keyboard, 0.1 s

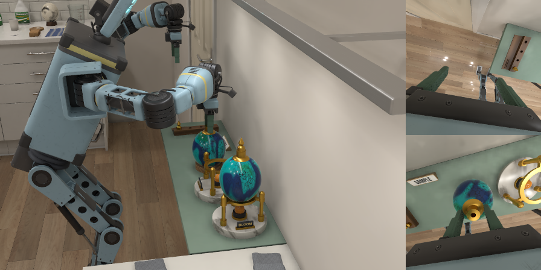R 16 726 1696, -1 100 -1, 17 -1 -99, 46. L -132 616 2271, 0 100 0, 17 0 -99, 110. Base. Camera 1694, 0 41 91, 100 1 0

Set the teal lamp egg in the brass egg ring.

R> x40
